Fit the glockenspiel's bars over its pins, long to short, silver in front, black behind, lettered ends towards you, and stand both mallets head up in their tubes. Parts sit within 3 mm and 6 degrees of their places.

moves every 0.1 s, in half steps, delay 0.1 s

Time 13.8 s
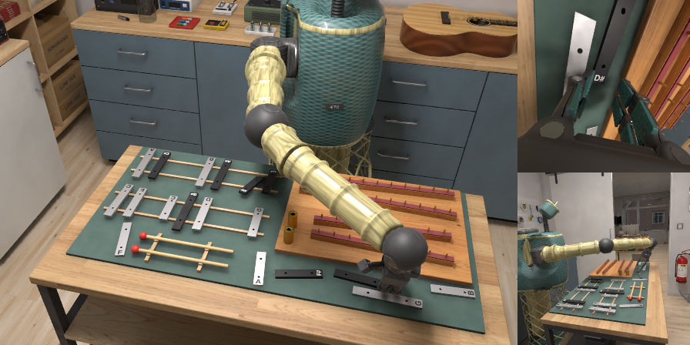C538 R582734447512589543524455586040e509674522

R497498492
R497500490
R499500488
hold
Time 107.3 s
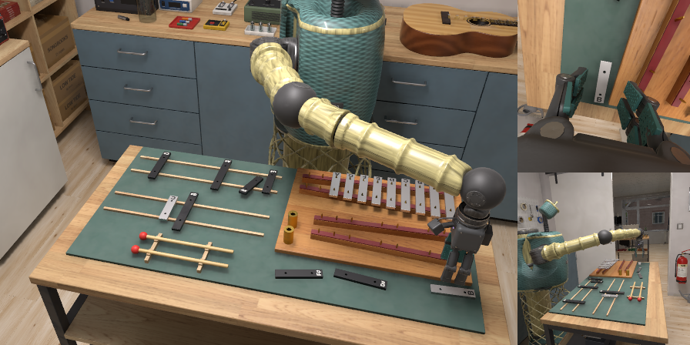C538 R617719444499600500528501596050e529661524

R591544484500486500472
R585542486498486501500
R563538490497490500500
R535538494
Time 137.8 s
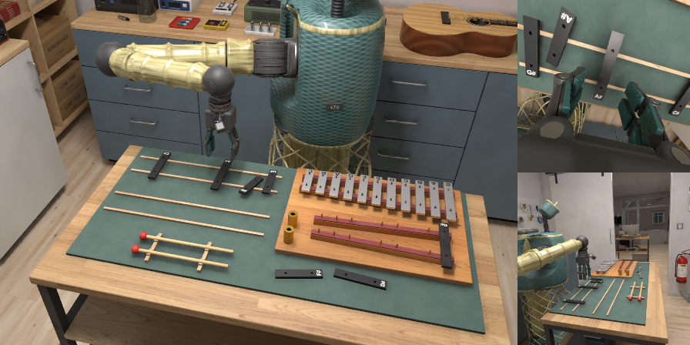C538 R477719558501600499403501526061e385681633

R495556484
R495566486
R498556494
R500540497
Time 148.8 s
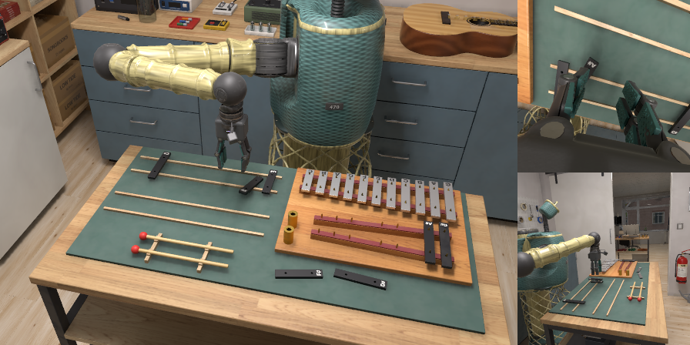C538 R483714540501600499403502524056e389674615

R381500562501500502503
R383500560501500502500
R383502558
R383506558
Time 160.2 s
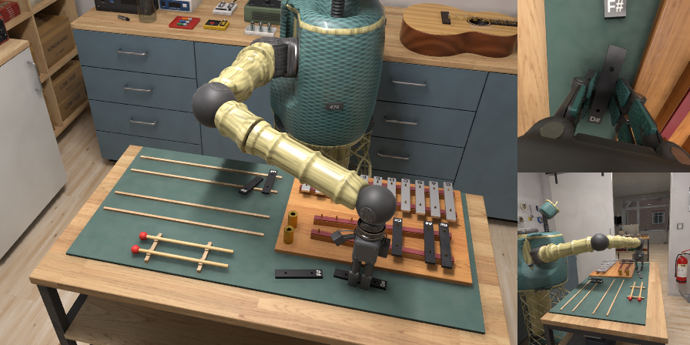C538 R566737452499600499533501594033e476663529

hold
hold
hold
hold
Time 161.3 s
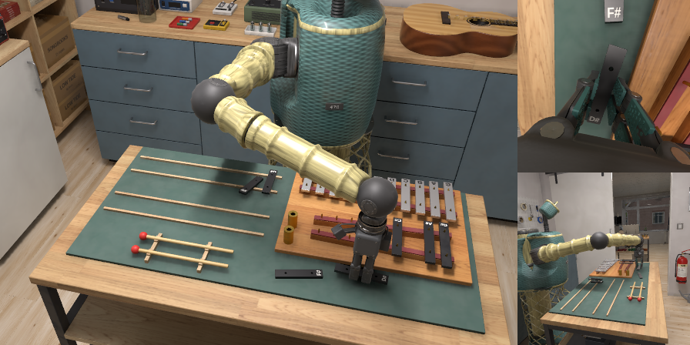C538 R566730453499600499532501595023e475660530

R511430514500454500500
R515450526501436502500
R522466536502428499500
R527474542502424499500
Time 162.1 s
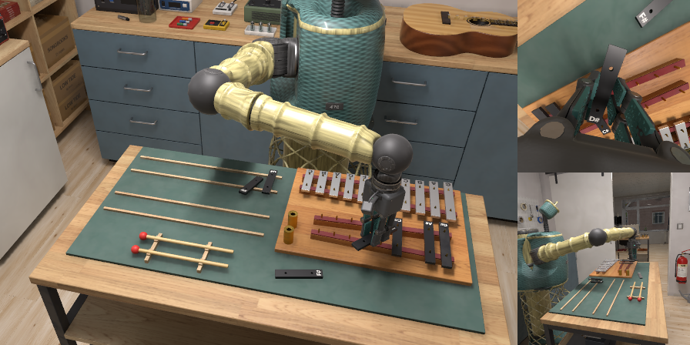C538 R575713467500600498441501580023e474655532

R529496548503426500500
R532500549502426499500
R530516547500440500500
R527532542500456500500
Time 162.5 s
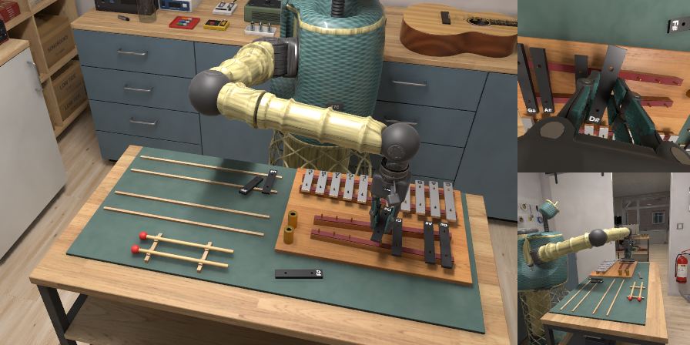C538 R581713477500600499407501538023e474656531

R518542527502476499500
R506538511
R500522503
hold
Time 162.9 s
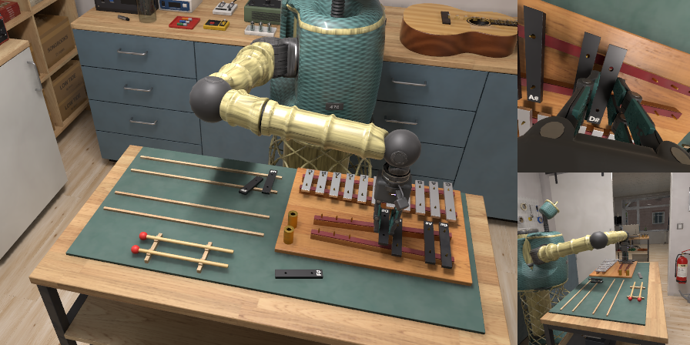C538 R584721482501600500403501523023e474659530

hold
hold
R498504497
R498508497
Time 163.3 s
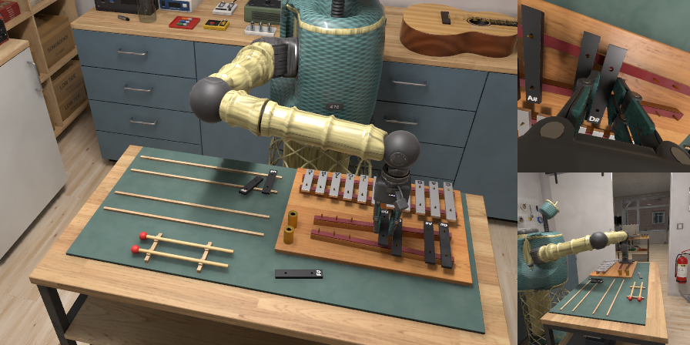C538 R584722482501600500403501524023e474660530

R499512498
R500516500
R500518500
R500516500
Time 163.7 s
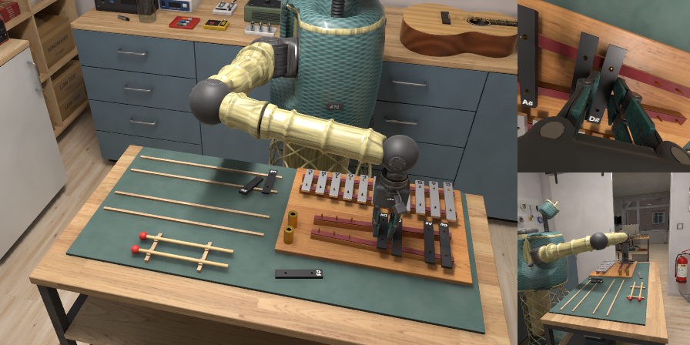C538 R584725482501600500403501524023e474661530

R500514500
R500510500
hold
hold
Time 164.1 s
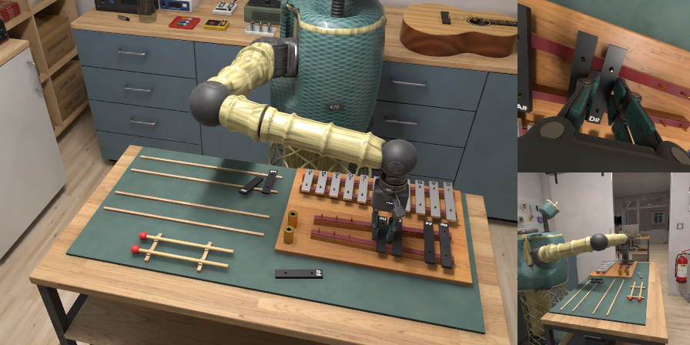C538 R584727482501600499403501524023e474663530

R500502500500500500510
R500502500500500500504
hold
hold
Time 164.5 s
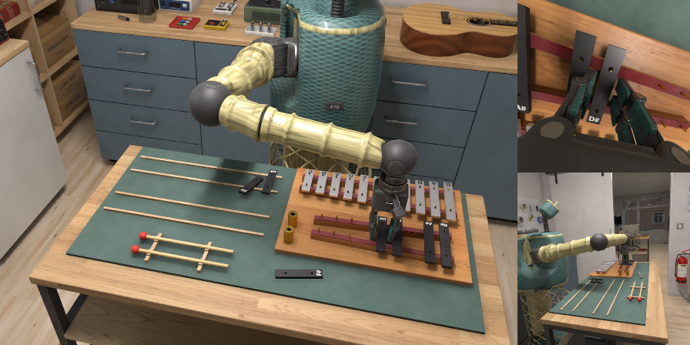C538 R584728482500600499403501524033e474663530

R503500500
hold
hold
hold
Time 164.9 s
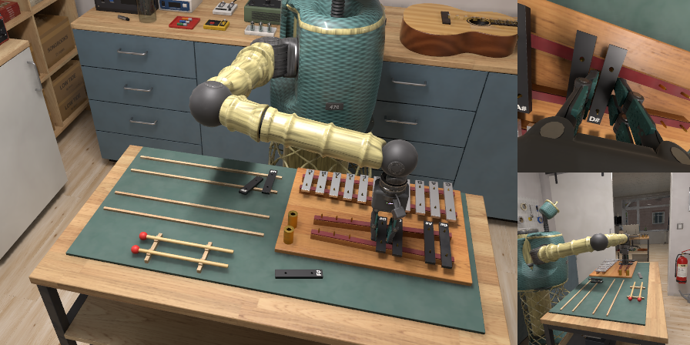C538 R584728481500600499403501524028e474663530

R500486500
R500462500
R481444492500512500507e487476510
R450440477500532500500e468476517
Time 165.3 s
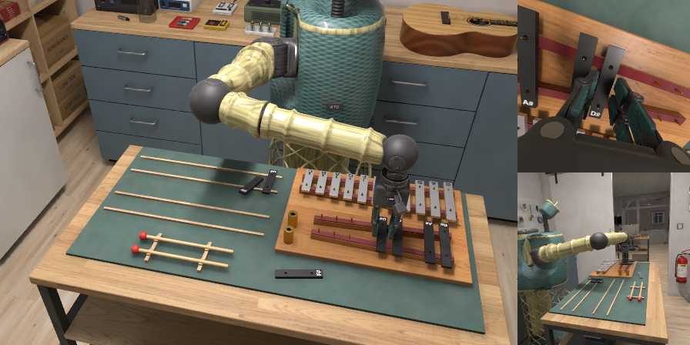C538 R584722481501600499403501525028e474661530

R422454463500554500514e452478523
R408474457500570500500e446484525
R405492456501576502508e446492525
R404498455500578503500e446496525
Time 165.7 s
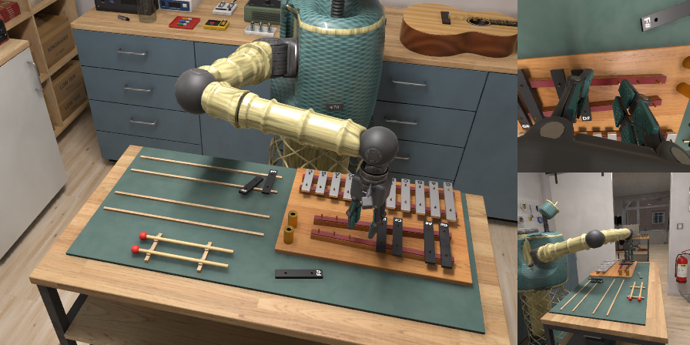C538 R567714473501600499422501563046e465656534

R401502454498580501507
R401506454498580501500
R403510458500574500505
R412512459501566502500
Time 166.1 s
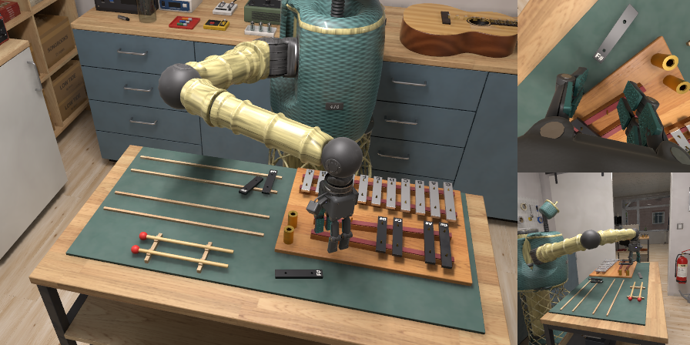C538 R545715463500600499472501596062e454656540

R425516466500548503500
R446514475498522501500
R469510486498506501500
R488502494
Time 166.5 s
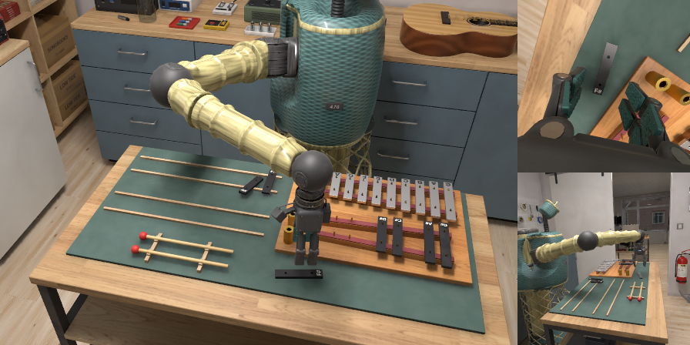C538 R530718457500600499500501600064e447657543

R502500499500500500500
hold
hold
hold
R501524502500500500478
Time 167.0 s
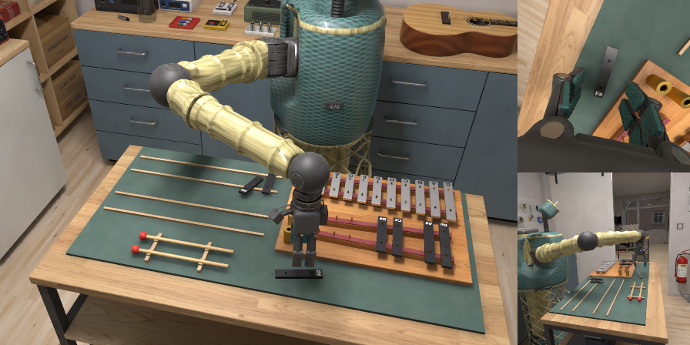C538 R529718456500600499501501600064e447657543

R500550503500500500470
R498568501
R497570500e495534496
R498558501e496532495
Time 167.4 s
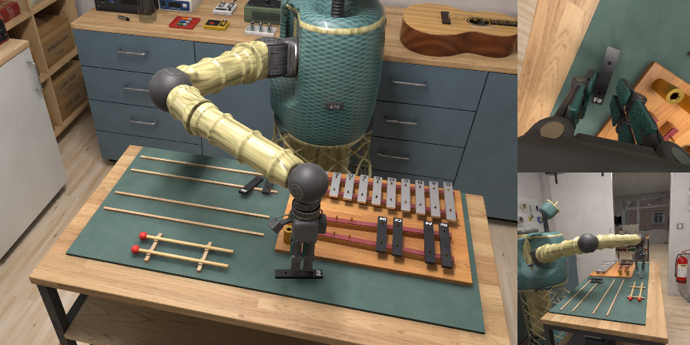C538 R529728457500600500501500600034e446661543

R500540500e498522497
R501518502
R501508502
hold
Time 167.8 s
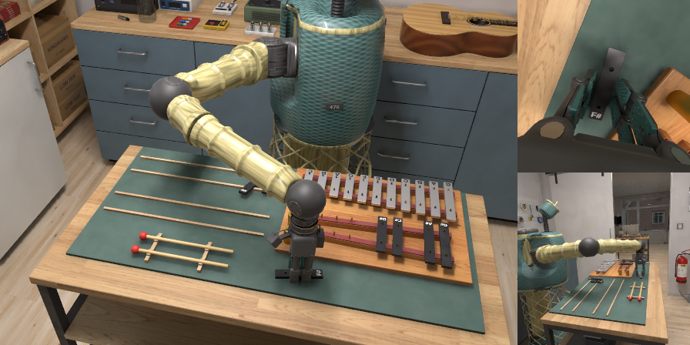C538 R529737457500600500501500600034e446666542

R500498500500500500480
R501498502
hold
hold
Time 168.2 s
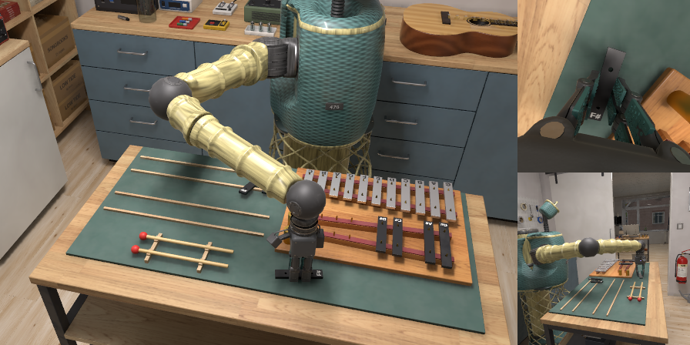C538 R529737457500600499501501600024e446666542

hold
hold
R500474500
R501446502500498500500
R506416505500488500500
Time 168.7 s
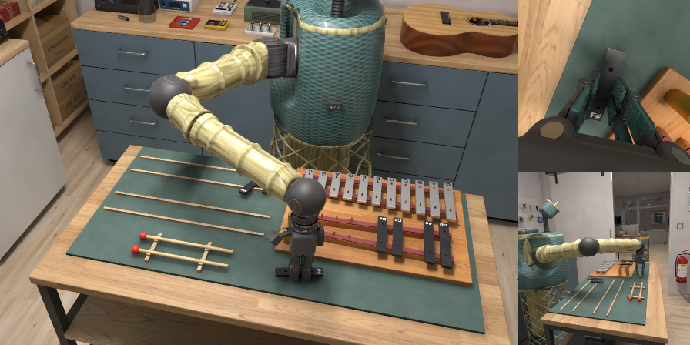C538 R529734457500600499500501600023e446665542

R514406512498476501500
R532420526500456500500
R552446543501436502500
R564470552501426502500e512498493
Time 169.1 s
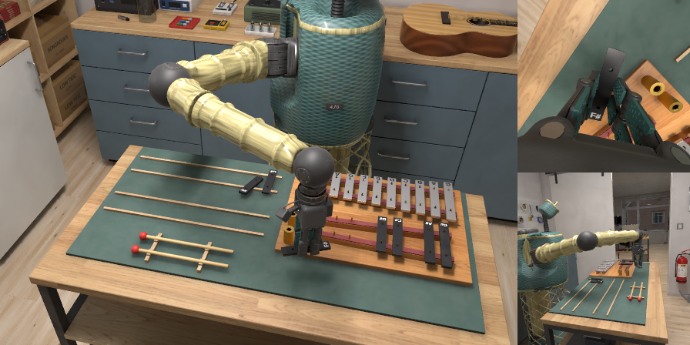C538 R534716461500600499475501597023e446657544

R568482557502424499500e511504492
R568492557502426499500
R568494557502426499500
R570496557502426499500
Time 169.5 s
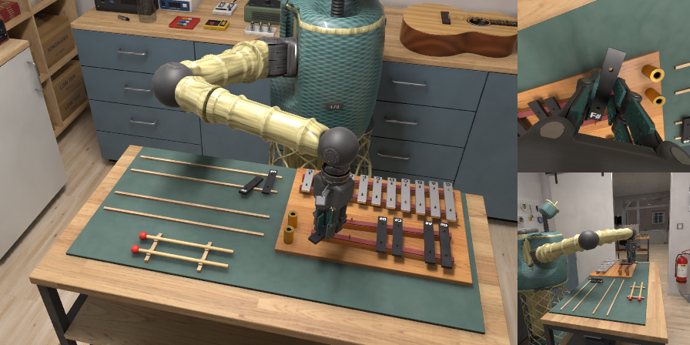C538 R548713473500600499427501568023e449656542

R568498557502430499500
R563516550500444500500
R551534542500464500500
R532542526502482499500
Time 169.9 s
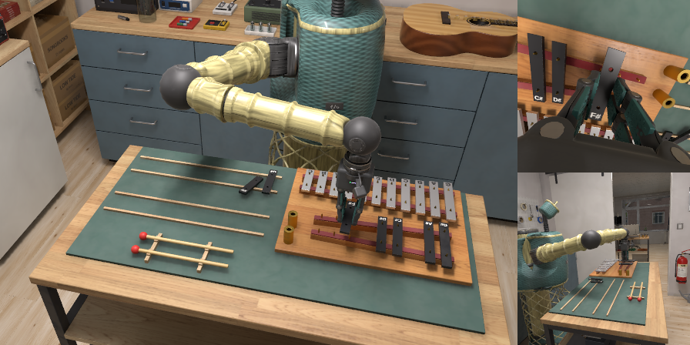C538 R562715485500600499404500528023e454656539

R510536510
R500522503
hold
R502498499
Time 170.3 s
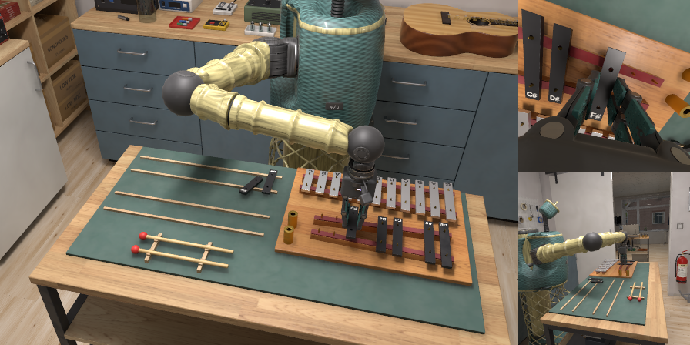C538 R565722487501600500403501523023e456659538

hold
R500500500
R497504500e497510500
R499508498500502500500
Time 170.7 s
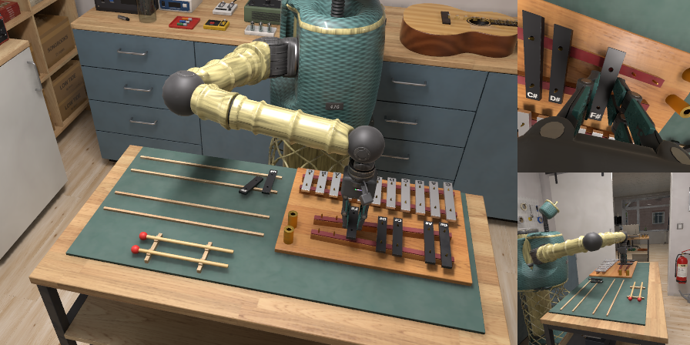C538 R565722487501600500403501523023e456659538

R497512500
R500514500
R500518500
R500518500
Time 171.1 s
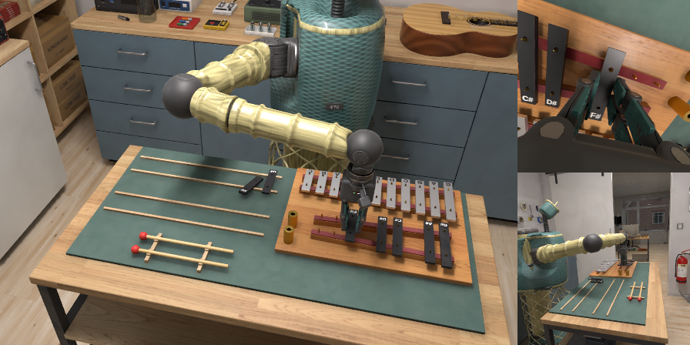C538 R565724487501600500403501524023e456661537

R500516500
R502510499
R502506499
hold
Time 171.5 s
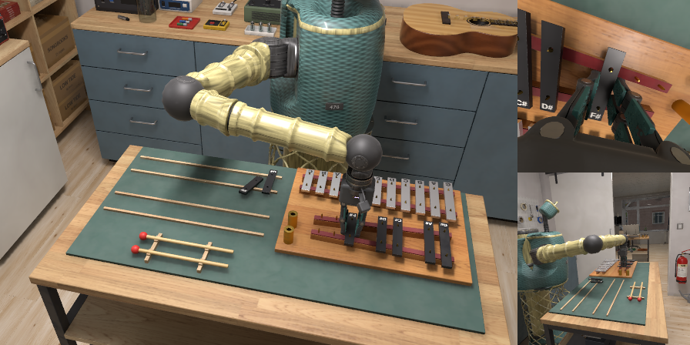C538 R565727487501600500403501524023e456663537

hold
R502502499500500500510
R502502499500500500504
hold
hold
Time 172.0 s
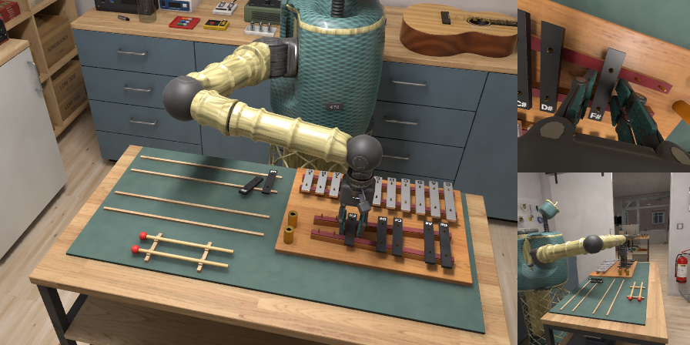C538 R565728486501600500403501524032e456663537

R501488502
R498466501
R486446515500500500505
R466438541
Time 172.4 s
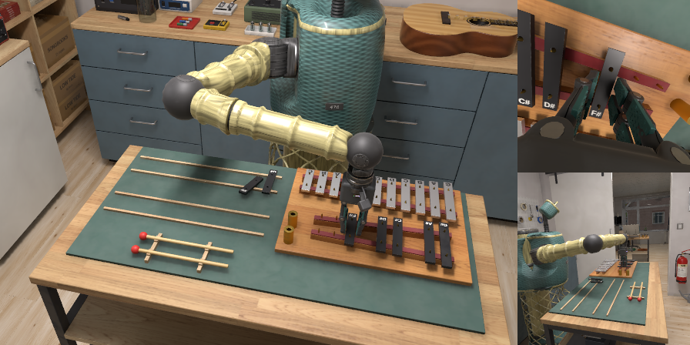C538 R565724486501600500403501524028e456661537

R444448565500500500512
R426472585500500500500e414496555
R418490594500500500507
R416500595
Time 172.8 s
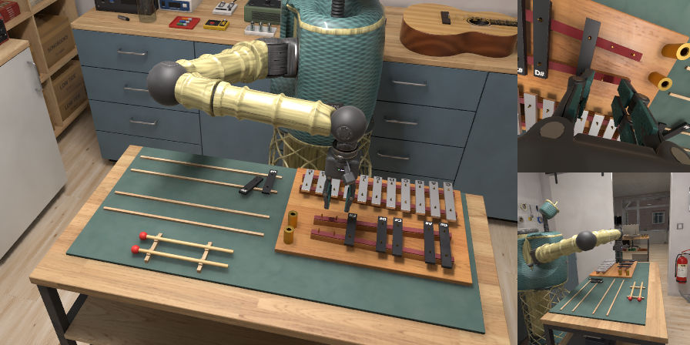C538 R553714499501600499403501524040e442657546

R416500598503500500506
R414500599
R416502598501500502507
R416506598e416522591
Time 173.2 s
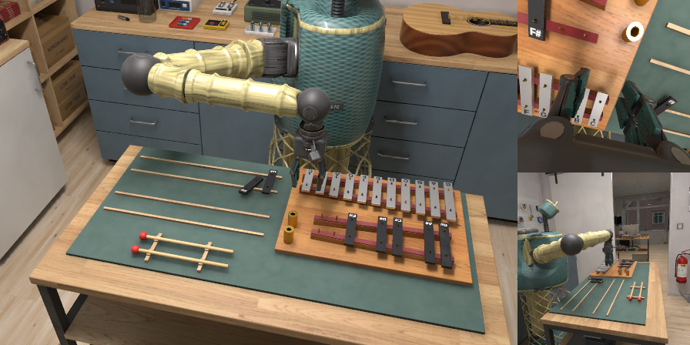C538 R535714520501600498403501524054e422658563

R422510589e424526589
R432516579503500500503e437526582
R448518561e454524565
R464516542
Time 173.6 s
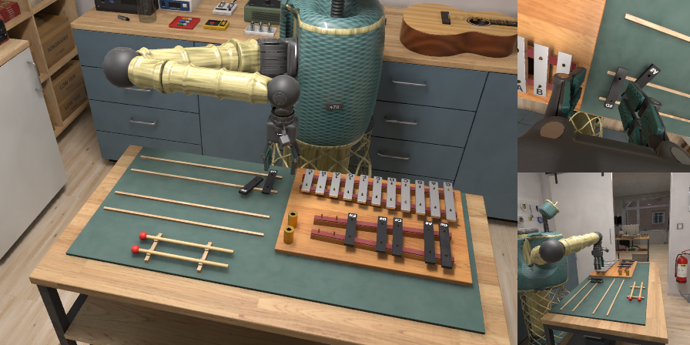C538 R519716539501600498403502524064e406663582

R481510524
R493504510
hold
hold
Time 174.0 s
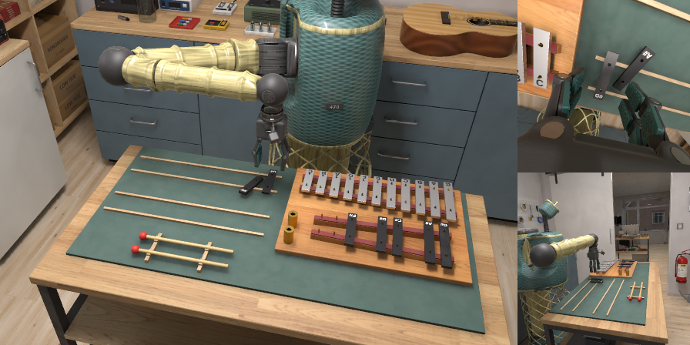C538 R513719546501600499403501524064e401665589

R486506495504500519489
R471514494510500540477
R467520490515502554500e556456425
R464522492515502556492e567428430
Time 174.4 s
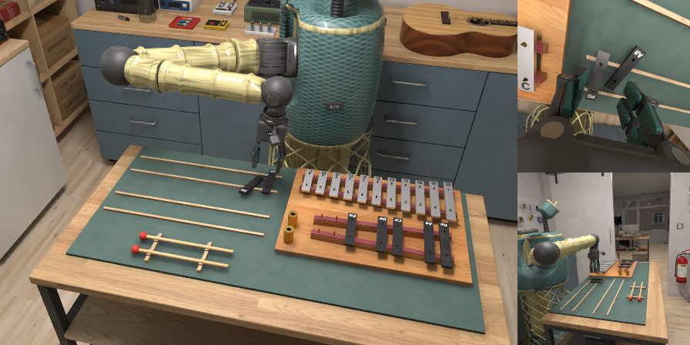C538 R510720545487599503404487524048e405663584

R468528494510502543500e555428454
R475534496505502526500e538448474
R486532498501500512500e520472487
R496528498e514482492
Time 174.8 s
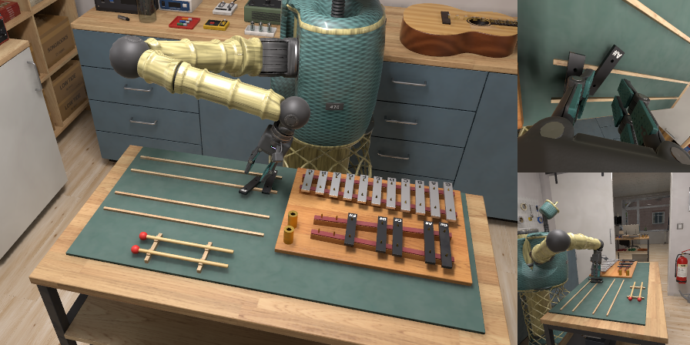C538 R503727544458590511413457523040e416650574

R501520502e512484496
R503514500e512486496
R503508500500500500500e508490497
R503504498e505498496
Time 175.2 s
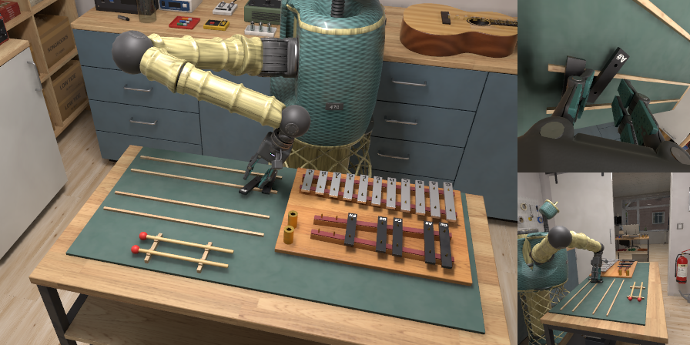C538 R503732543457589511413455523040e418647572

R506500498
R509498498
R509498498
R510500497
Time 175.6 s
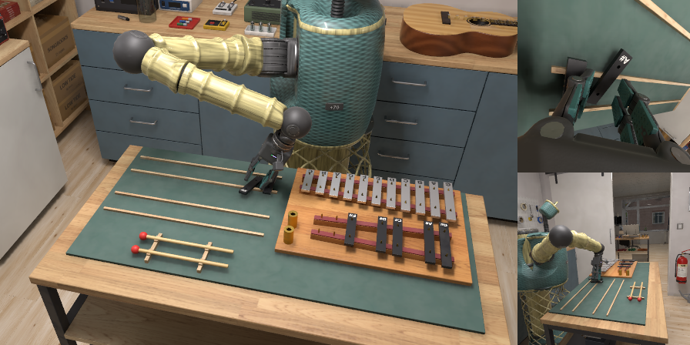C538 R504732543457589511413455523040e419646571

R507500500
R503494500500500500504
R504476502499500496500
R508460504496500485514
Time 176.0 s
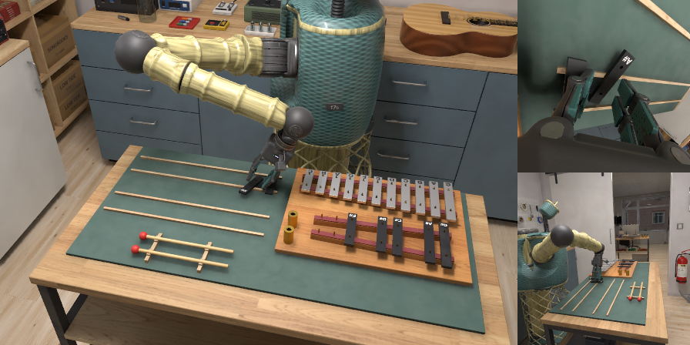C538 R505732543457589511413455523042e420646570

R523458508490500463500
R540464513485500444509
R541474512485500444500
R534482509490500457500
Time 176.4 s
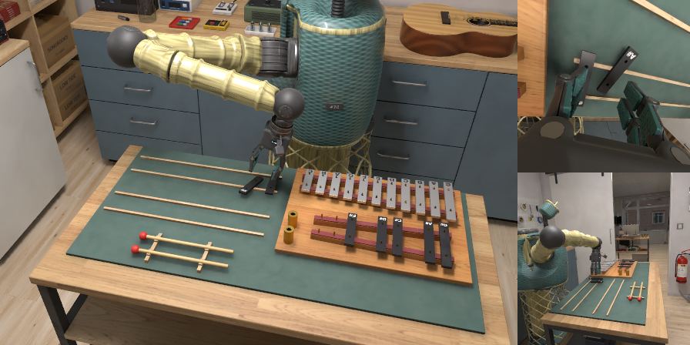C538 R510723544480598504405480525065e410647582

R524490505495500476500
R510496503
hold
hold
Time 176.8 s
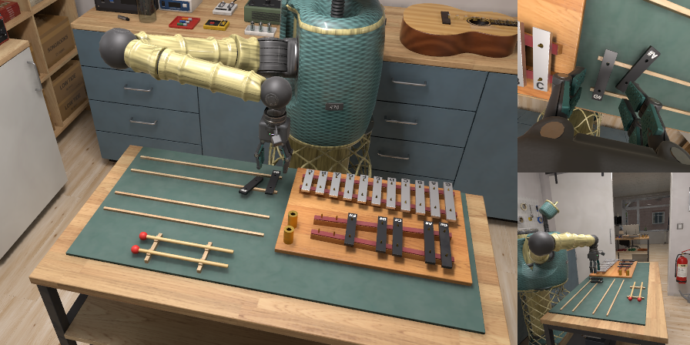C538 R515721546500600499403500525065e404652590

R502520499502502499468
R504542499
R503554498500500500500e501526484
R503554498
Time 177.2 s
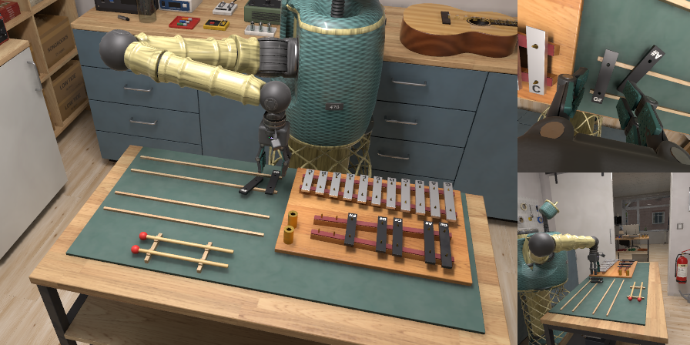C538 R515725546501600500403501526046e404654589

R503544500
R501532502
R501516502
R500506500
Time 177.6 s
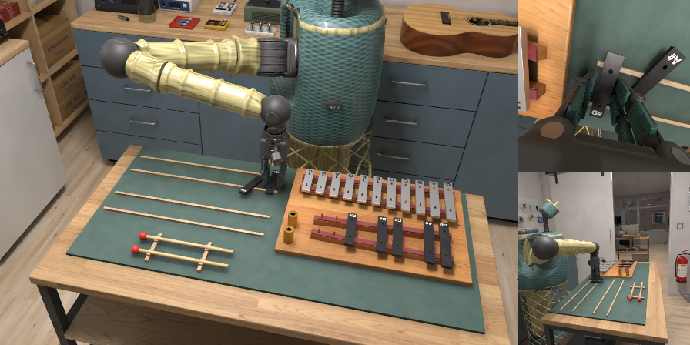C538 R516735545501600500403501525033e404658587

hold
hold
R500498500500500500482
hold
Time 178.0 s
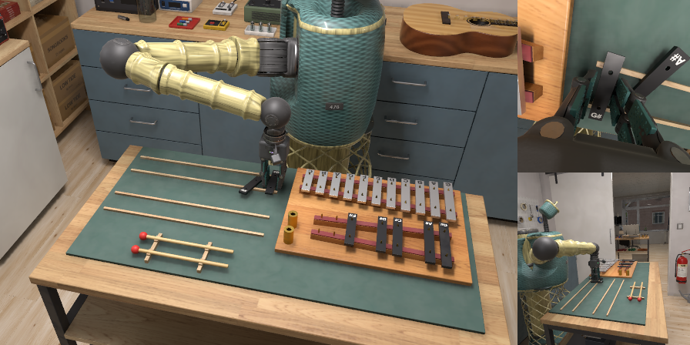C538 R515736545501600499403501525033e404658586

hold
hold
hold
hold
R501474502
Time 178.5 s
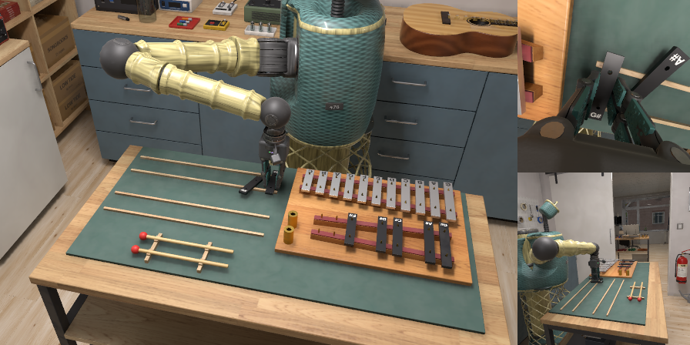C538 R515736545501600499403501525023e404658587

R502444499
R509416488
R522404469
R546422438e547454450
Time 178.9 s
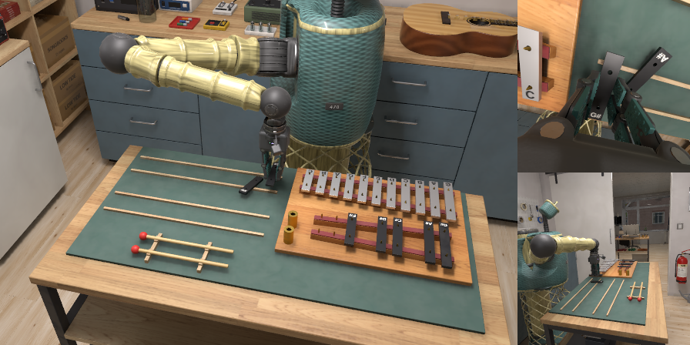C538 R516725544501600499403501525023e405654588

R564454409
R575482394500498500500
R578492391
R578496391
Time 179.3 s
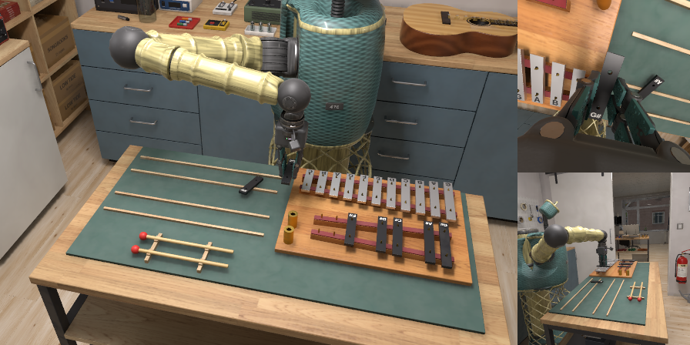C538 R528713527500600500403500525023e418644574

R578496391
R578498391497498500500e590498423
R576500395e589504428
R562520413
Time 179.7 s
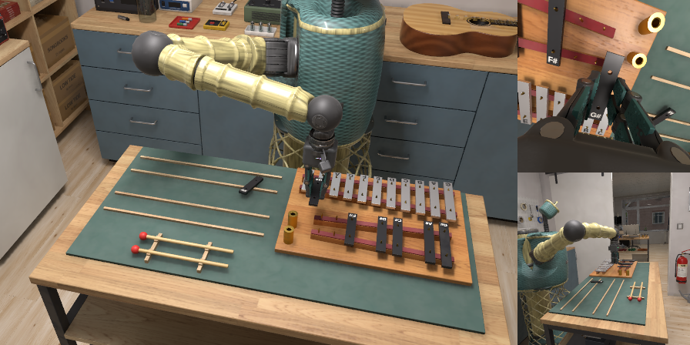C538 R545712503500600500403500524023e438641556

R546536438
R525544466
R508540487
R500526500
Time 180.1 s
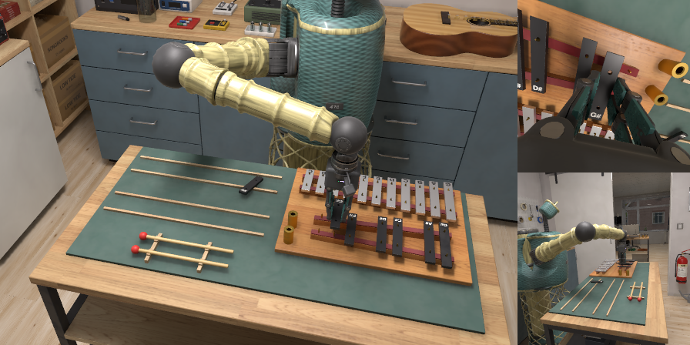C538 R555718489500600500403500524023e450644546

hold
hold
R500500500
hold
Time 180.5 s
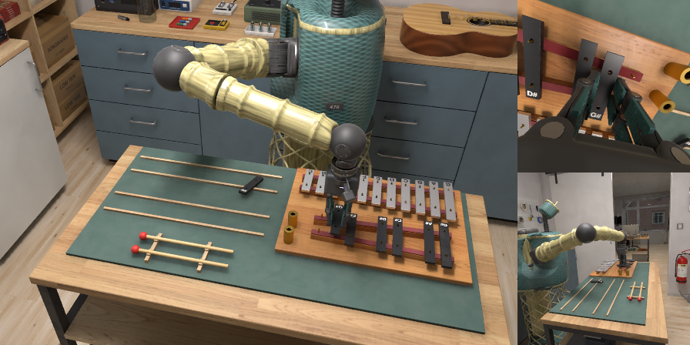C538 R555721489501600499403501524023e450646545

R497500500
R497502500
R497506500
R500510500
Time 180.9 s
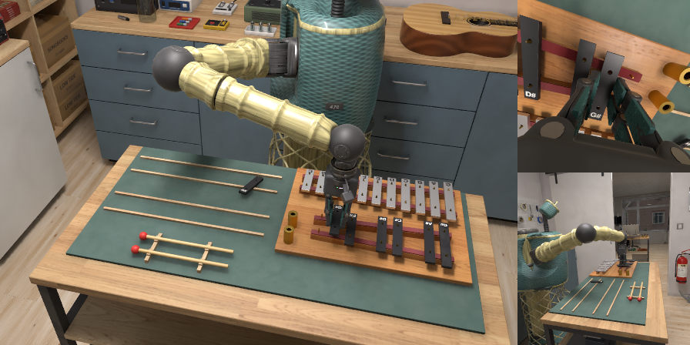C538 R555722489501600499403501524023e450646545

R500514500
R500516500
R500518500
R501516502
